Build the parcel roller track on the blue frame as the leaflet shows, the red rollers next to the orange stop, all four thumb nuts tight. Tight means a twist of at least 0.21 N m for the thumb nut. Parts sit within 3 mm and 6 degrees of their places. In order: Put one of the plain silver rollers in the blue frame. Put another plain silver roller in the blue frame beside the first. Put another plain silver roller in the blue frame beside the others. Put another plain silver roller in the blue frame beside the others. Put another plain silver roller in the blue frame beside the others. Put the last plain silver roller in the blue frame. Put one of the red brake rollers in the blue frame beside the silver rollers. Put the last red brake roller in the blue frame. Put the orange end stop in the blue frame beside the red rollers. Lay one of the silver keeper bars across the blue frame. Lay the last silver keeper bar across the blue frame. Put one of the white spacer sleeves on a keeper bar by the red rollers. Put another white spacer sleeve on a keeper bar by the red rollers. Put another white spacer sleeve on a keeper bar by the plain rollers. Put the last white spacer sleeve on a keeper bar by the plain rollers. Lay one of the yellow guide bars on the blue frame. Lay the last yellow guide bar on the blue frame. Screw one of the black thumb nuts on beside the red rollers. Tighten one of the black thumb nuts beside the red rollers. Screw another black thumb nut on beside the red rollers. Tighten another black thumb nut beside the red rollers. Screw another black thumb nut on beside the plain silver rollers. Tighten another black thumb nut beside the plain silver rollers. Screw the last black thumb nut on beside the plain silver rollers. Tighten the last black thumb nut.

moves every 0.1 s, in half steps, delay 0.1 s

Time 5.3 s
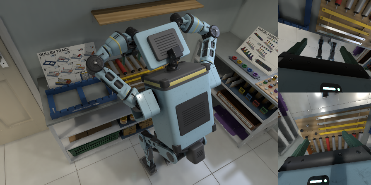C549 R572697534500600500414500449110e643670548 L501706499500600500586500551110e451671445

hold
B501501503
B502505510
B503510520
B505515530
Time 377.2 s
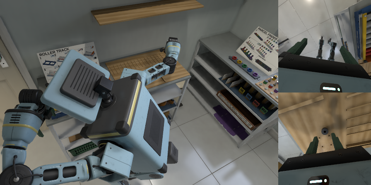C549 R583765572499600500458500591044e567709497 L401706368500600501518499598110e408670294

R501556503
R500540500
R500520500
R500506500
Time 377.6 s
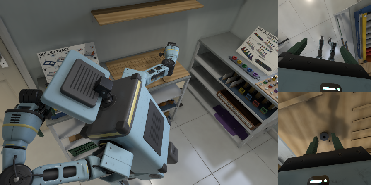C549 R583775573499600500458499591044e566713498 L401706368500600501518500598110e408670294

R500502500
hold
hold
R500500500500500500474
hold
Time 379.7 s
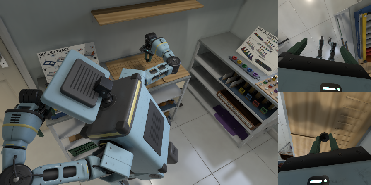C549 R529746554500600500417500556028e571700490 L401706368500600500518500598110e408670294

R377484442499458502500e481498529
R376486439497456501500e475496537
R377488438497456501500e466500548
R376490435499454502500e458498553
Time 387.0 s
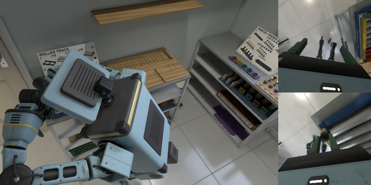C549 R376751427500600500506500600028e426711484 L401706368500600501518500598110e408670294

R495502502502606501500
R496502505502606501500
R496502505502606501500
R496502505502606501500
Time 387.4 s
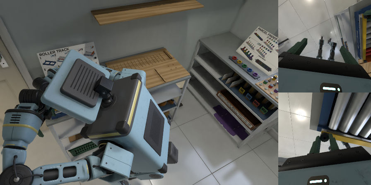C549 R376751427500600499574500567028e426712484 L401706368500600501518499598110e408670294

R496502505502606501500
R496502505502604501500
R497502505502606501500e498498499
R497502505500600500500
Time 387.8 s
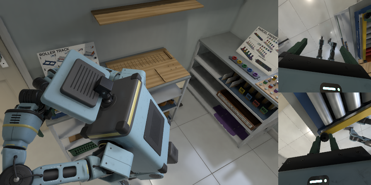C549 R376751427500600499599500486028e426713484 L401706368500600501518499598110e408670294

R497502505501562498500
hold
hold
hold
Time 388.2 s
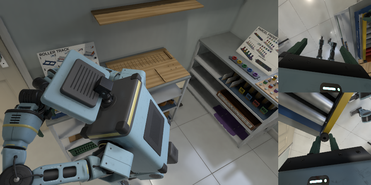C549 R376751427500600499592500460028e426713484 L401706368500600501518499598110e408670294

R499500502500500500500
hold
hold
hold
R500500500500500500500
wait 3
R499500502500454500510
R498502504500406500507
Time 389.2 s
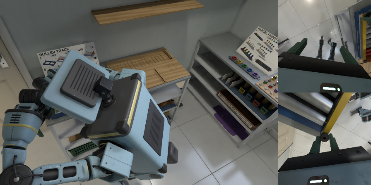C549 R376751427500600499596500472032e426713484 L401706368500600501518500598110e408670294

R498502504500388500500
R499500502500388500500
R500500500500390500500
R500500500500388500500
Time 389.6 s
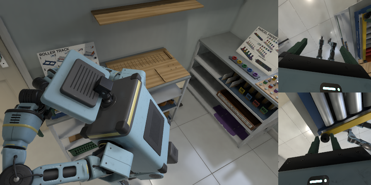C549 R376752427500600500586500551035e426712484 L401706368500600501518500598110e408670294

R500500500499386502500
R500500500499388502500
R500500500500390500500
R500498500500388500500
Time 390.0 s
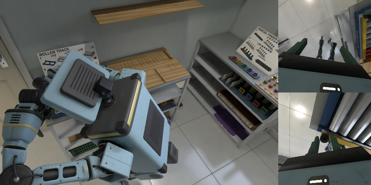C549 R376752427500600500520500598035e426711484 L401706368500600501518500598110e408670294

R500500500500386500500
R500500500500388500500
R500500500500388500500
R500500500500388500500
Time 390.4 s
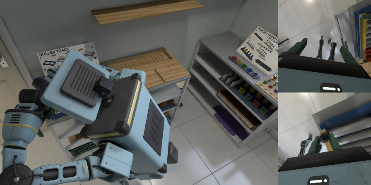C549 R376752427500600500441500581035e426711484 L401706368500600501518500598110e408670294

R500502500500388500500
R500500500500388500500
R500500500500388500500
R500500500498388499500
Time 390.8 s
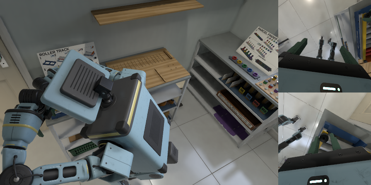C549 R376752427500600500402499522035e426710485 L401706368500600501518500598110e408670294

R500500500498386499500
R500498500500388500500
R501500498500388500500
R501500498500388500500
